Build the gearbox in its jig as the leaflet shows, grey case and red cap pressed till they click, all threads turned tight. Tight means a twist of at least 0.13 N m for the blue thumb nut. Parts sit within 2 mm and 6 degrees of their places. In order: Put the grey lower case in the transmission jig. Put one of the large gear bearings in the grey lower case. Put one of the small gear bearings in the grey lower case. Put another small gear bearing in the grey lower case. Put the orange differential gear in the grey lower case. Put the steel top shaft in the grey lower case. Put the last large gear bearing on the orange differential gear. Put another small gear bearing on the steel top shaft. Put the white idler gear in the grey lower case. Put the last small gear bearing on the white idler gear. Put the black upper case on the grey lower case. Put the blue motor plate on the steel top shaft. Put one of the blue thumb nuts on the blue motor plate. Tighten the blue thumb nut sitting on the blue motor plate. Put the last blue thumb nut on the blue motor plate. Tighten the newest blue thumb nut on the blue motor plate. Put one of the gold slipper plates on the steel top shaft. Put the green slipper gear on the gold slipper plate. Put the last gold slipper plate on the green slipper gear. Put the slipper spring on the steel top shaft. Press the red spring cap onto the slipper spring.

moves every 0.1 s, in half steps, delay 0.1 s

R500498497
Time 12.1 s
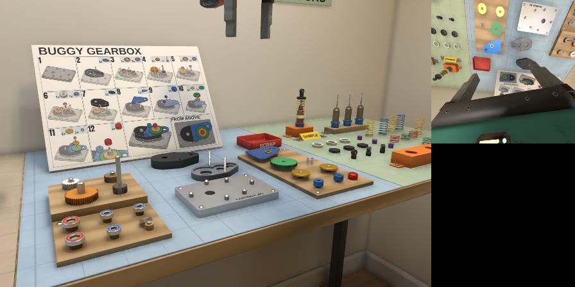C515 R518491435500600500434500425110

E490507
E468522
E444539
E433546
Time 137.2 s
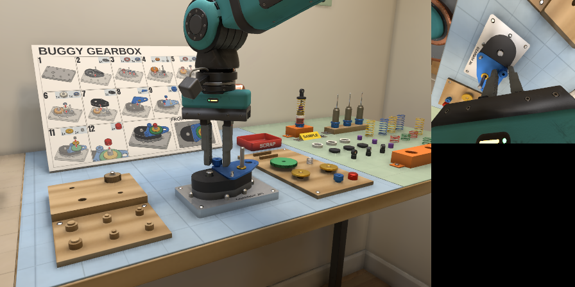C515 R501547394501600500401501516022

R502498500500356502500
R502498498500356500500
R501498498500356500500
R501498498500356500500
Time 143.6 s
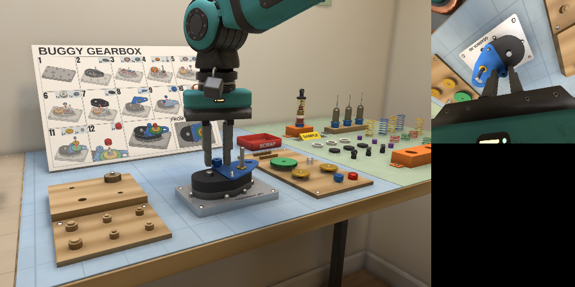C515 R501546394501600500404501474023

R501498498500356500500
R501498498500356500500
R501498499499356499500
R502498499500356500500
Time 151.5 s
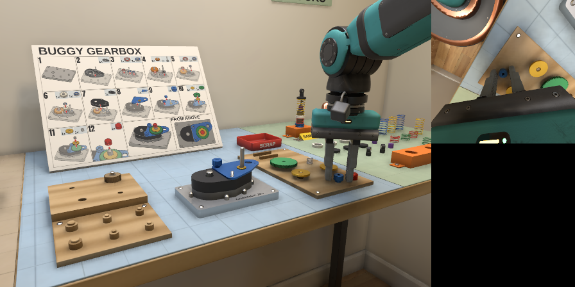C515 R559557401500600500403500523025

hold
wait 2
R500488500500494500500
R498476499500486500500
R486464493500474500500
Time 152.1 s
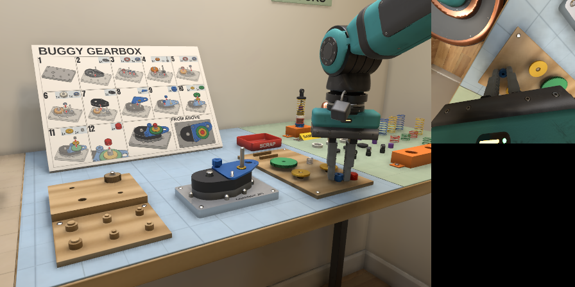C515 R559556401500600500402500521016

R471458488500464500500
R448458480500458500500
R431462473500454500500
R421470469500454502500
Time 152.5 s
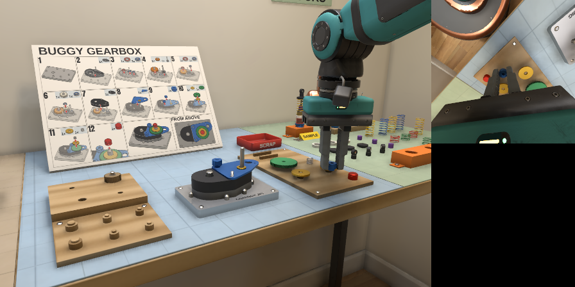C515 R553550399501600500400501501016

R417476466500454502500
R415480466500454502500
R414482466500454502500
R415482468500454502500
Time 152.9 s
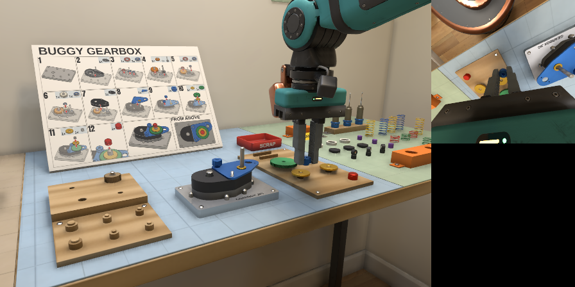C515 R539546394501600501403501474016

R416480468498454501500
R416480468497452501500
R416482468499452502500
R412482466499454502500
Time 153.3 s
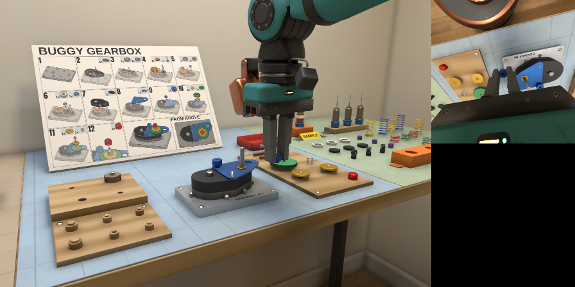C515 R525543388501600500414501449016

R411482464499458502500
R421490469499458502500
R440498475499458502500
R464510485499468501500
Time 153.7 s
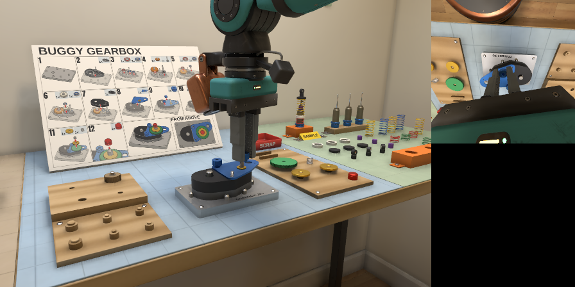C515 R511540383501600500430501429016

R482518492500480500500
R495514497
hold
R502500499
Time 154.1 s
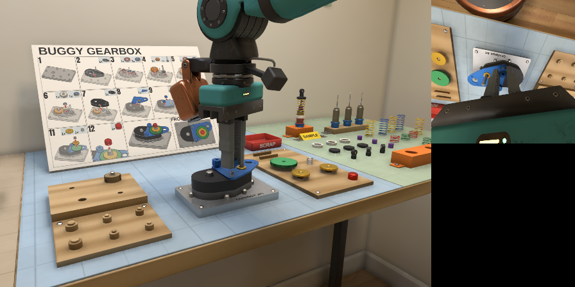C515 R507543382501600500439500421016

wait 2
R503504500
R503512500
R503516500
R502516499
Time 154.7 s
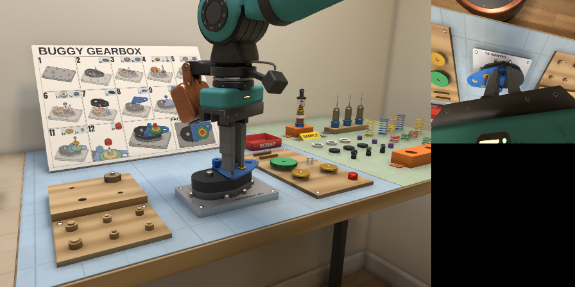C515 R507544382501600500439500421016

R502510499
hold
hold
R502502499500542500500
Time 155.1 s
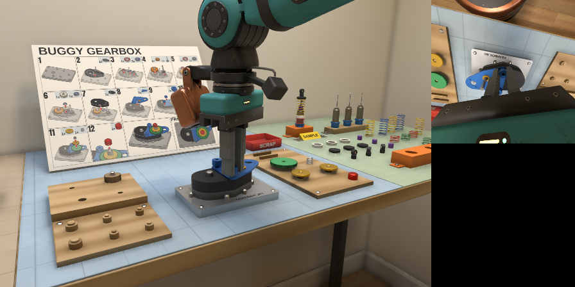C515 R507546382500600500439500421016

R502502499500584500500
R502502499500616500500
R503502500500626500500
R502502501500628500500
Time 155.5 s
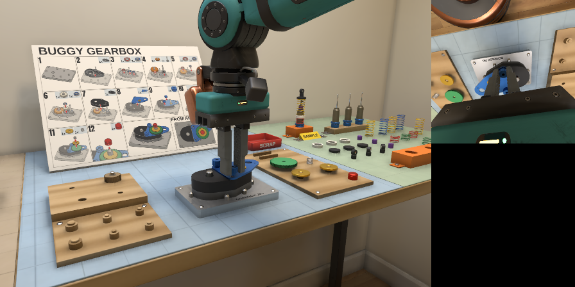C515 R507546382500600500410500456016

R502502501500630500500
R502502500502630500500
R502502500502630500500
R502502500500630500500
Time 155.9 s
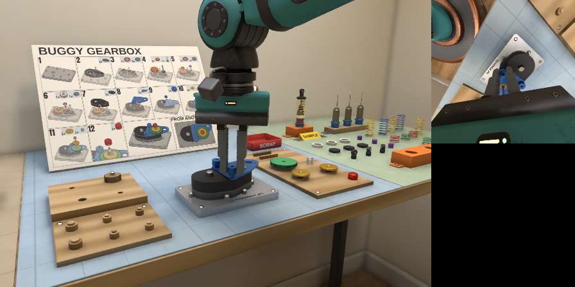C515 R507546382500600500404500528016

R504502500500630500500
R504502500500630500500
R504502499500630500500
R504502501500630500500
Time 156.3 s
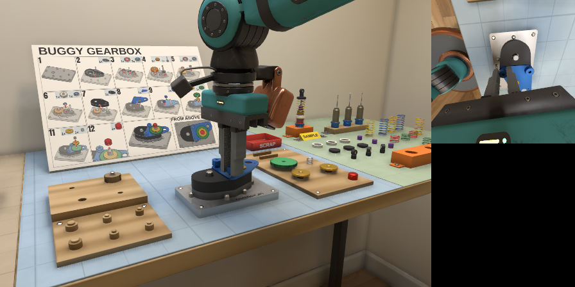C515 R507546382500600500449500586016

R504502500500630500500
R504502499500630500500
R504502498500624498500
R504502500500588498500
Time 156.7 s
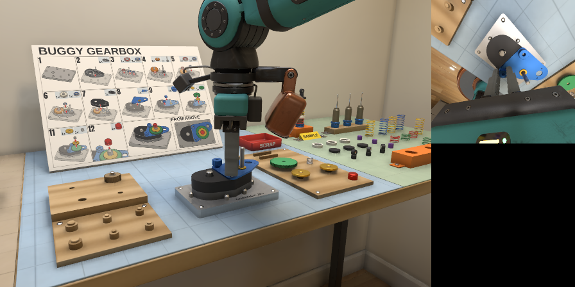C515 R507546382500600500521500598016

R504500499499548498500
hold
R504500498500506500500
hold
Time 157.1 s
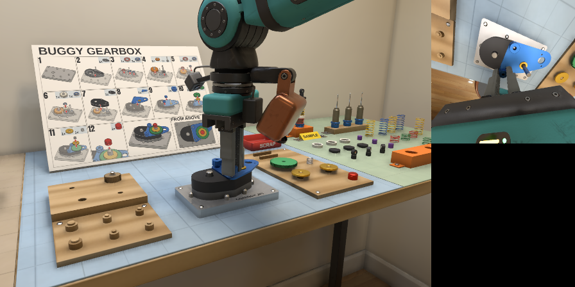C515 R507546382500600500548500588016

hold
R503500498500454500510
R505500497500408500507
R504500498500372500500
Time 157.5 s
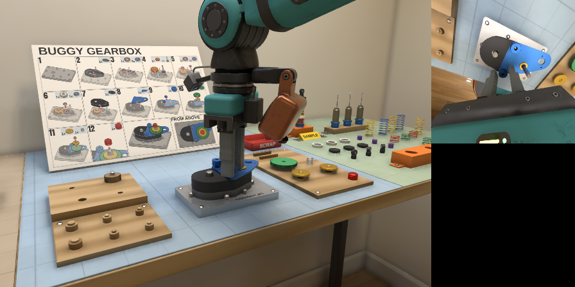C515 R507546382500600500537500593024

R502500499499360498500
R500498500500356498500
R500498498500356500500
R501498498500356500500
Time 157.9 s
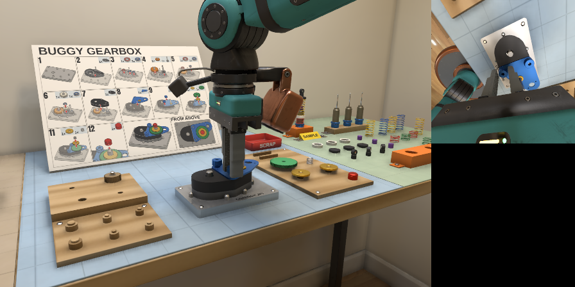C515 R507546382501600500460501591023

R501498498502356501500
R501498499501356501500
R502498499500356500500
R504498498500356500500
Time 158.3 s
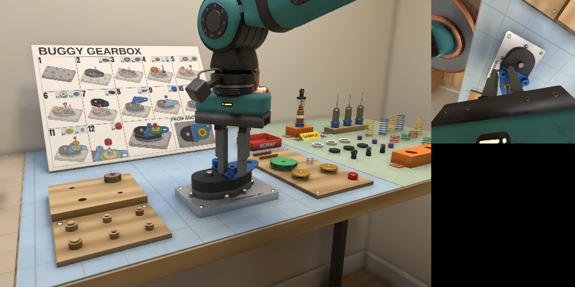C515 R507546382500600500405500531023

R502498500500356500500
R502498498500356500500
R502498498500356500500
R501498498500356500500
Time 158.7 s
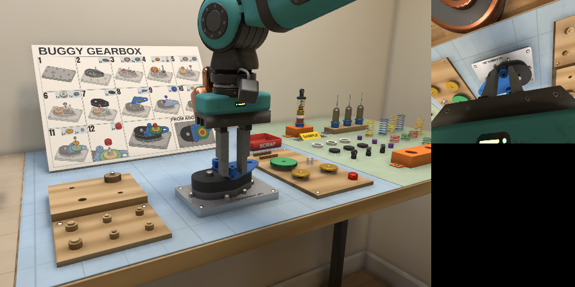C515 R507546382500600500413501451023

R501498498499356502500
R501498499499356501500
R502498499500356500500
R502498499500356500500
